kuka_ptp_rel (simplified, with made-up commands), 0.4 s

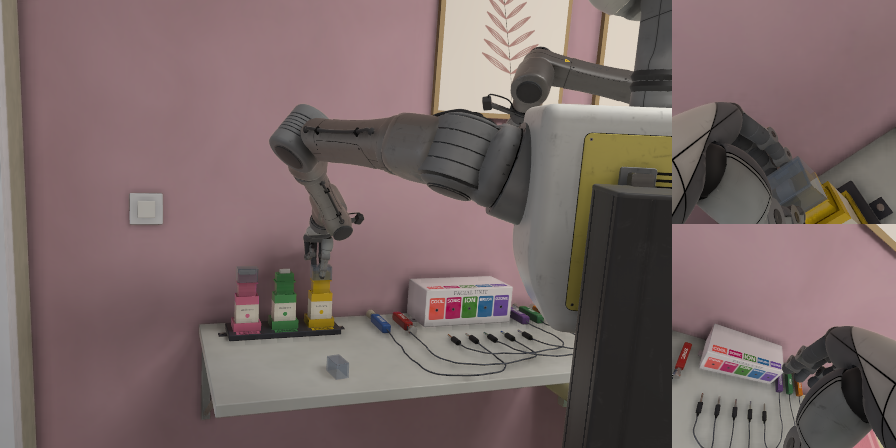R joints 100 29 -64 86 -114 94 -105, 611 93 455, 0 0 -100, 100 0 0, 104, tips 9 -10 133, 25 112 135, 7 113 135, -11 113 131. L joints 76 66 -111 74 59 -29 80, 771 533 165, 2 -1 -100, -91 -41 -1, 25, tips 15 -29 134, 26 -70 135, 7 -70 134, -11 -46 60. Torso joints 900. Camera -765 304 563, 98 12 -17, 13 -99 5

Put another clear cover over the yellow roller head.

R: PTP_REL {A1 0.01, A2 0.35, A3 0.10, A4 0.85, A5 0.07, A6 0.23, A7 0.48}
L: PTP_REL {A1 0.69, A2 1.05, A3 0.23, A4 1.59, A5 -0.47, A6 -0.84, A7 0.26}
L: GRIP(27.7)
L: SET_thumb({thumb_x -2.5, thumb_y 21.9, thumb_z 6.3})
L: SET_index({index_x 1.0, index_y -10.1, index_z 3.0})
L: SET_middle({middle_x 0.9, middle_y -10.1, middle_z 3.2})
